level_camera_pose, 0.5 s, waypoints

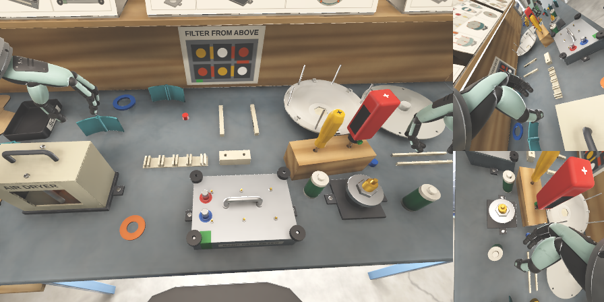R 414 349 265, 40 82 -41, -59 57 57, 33, tips 13 16 104, 20 62 105, 6 62 105. L -277 296 304, 0 100 0, -87 0 -49, 40, tips 13 -13 104, 20 -65 105, 5 -66 106. Base. Head -3 46. Camera 1347, 1 81 59, 100 -1 0
R604587316540582459441557557033t500500500i500500500m500500500 L431574326500600500413500451040t500500500i500500500m500500500 B500500500 E500500

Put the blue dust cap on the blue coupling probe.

R600609327508598483461519590033 Lm500500499
